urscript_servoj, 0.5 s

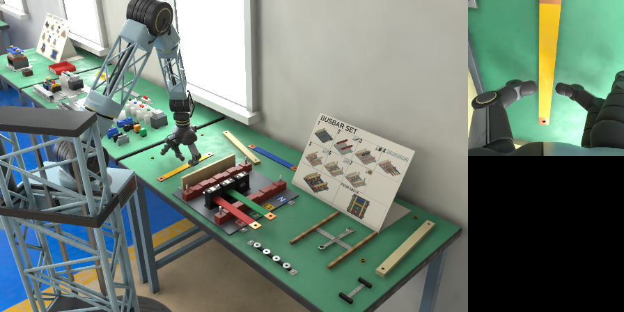R joints 35 36 21 124 -29 26 -50, 565 -158 23, -1 0 -100, 51 86 -1, 33, tips 0 -29 158, 30 125 157, 0 27 160, -30 125 157. Torso joints 479. Base. Camera -1123 -823 1066, 84 23 -49, 24 -97 -4
servoj([0.6073, 0.6233, 0.3634, 2.1563, -0.5038, 0.4516, -0.8764])
rq_move(200)
set_thumb([0.000, -0.029, 0.158])
set_index([0.030, 0.125, 0.157])
set_middle([0.000, 0.027, 0.160])
set_ring([-0.030, 0.125, 0.157])
set_torso([0.479])
set_base([0.000, 0.000, 0.0000])

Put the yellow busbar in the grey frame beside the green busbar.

servoj([0.5883, 0.6643, 0.3411, 2.1535, -0.5498, 0.4137, -0.8336])
rq_move(201)
set_thumb([0.000, -0.028, 0.158])
set_index([0.030, 0.126, 0.157])
set_base([0.000, 0.000, -0.0001])
